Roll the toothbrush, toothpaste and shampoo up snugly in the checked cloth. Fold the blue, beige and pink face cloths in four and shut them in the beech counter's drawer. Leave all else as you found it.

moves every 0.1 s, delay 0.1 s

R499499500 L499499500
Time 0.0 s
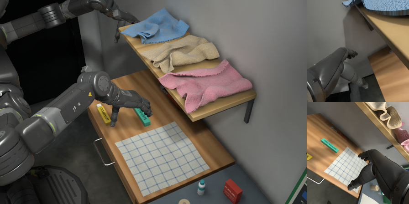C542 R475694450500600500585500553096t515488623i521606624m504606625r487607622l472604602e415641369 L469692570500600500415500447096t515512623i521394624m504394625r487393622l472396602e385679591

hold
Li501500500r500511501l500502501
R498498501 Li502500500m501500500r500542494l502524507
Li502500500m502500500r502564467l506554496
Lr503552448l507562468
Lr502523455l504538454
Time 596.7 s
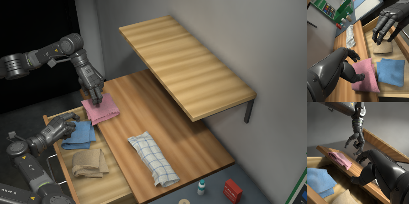C542 R418731473550567555545426550055t515512624i524581625m506582625r490540566l479539560e428707370 L433721506500600503432498574050t515485624i524421625m506420626r490460567l479461559e352707537

L490495512492500495500
R500499500 L490495512492500493500
L489496513492500493500
R500499500 L489496514491501492500
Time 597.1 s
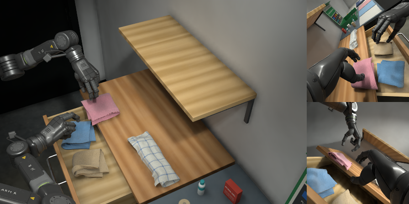C542 R418731473550567555545426550055t515512624i524581625m506582625r490540566l479539560e428707370 L429720510508599491433512573050t515485624i524421625m506420626r490460567l479461559e344711540

R500500501 L488496514491501492500
R501501503 L488496515491500492500
R501503504500501500500 L489495515491500492500e483513501
R501504506500502500500 L489495515491501492500
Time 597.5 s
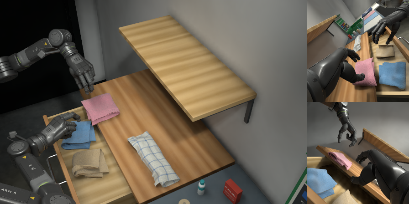C542 R418731474550567555545425550055t515512624i524581625m506582625r490540566l479539560e428707370 L425718516519596478436529571050t515485624i524421625m506420626r490460567l479461559e335715542

R502505507500502500500 L489496515492500492500
R503505508501502499500 L489495515492499492500
R502506508501502499500 L489495515492498491500
R503508509500503500500e498505513 L489494516492497491500
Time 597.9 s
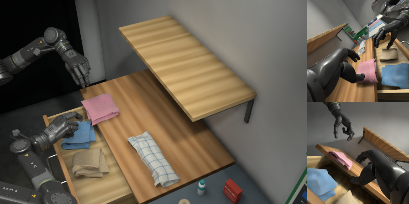C542 R420734477552566554546425548055t515512624i524581625m506582625r490540566l479539560e428710374 L421716523531589466440546566050t515485624i524421625m506420626r490460567l479461559e328720543

R503508510500503500500e498504515 L489494516492496492500
R504507510501503499500 L489494516492496493500
R504507510501503499500 L490495514492495493500
R505507510501504499500 L491494512493494493500
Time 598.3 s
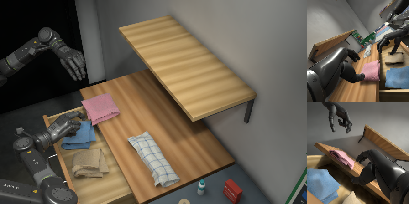C542 R421738481554566552547425546055t515512624i524581625m506582625r490540566l479539560e427712379 L417714530543580458444560556050t515485624i524421625m506420626r490460567l479461559e321724542

R504507510501504500500 L491494510494494494500
R504507509500503500500 L491494509495494495500
R505506509500503499500 L492494508496492495500
R505504508500503499500 L492494506496491494500
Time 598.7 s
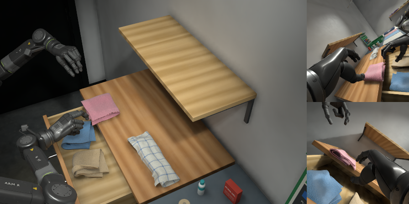C542 R424741486557565550549424543055t515512624i524581625m506582625r490540566l479539560e425716384 L414712535554571455445571545050t515485624i524421625m506420626r490460567l479461559e314728540

R506504507500503500500 L491494506496490494500e485513490
R506503506501503500500 L491494505497489495500
R506502505501502500500 L492494504498489496500
R505501505500502500500e499499509 L493494502498488496500
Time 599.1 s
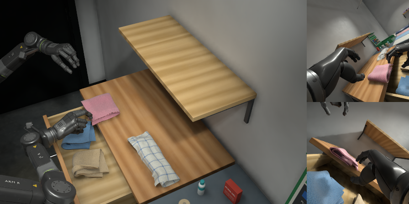C542 R426743490560565547551424540055t515512624i524581625m506582625r490540566l479539560e423717388 L411709538566564460445577533050t515485624i524421625m506420626r490460567l479461559e307733537

R505501506500503500500e499498510 L493495501498488496500
R506501506500503500500 L494497499499488497500
R506501505500503500500 L495498498500489499500
R506501504500502500500 L497499497500489500500
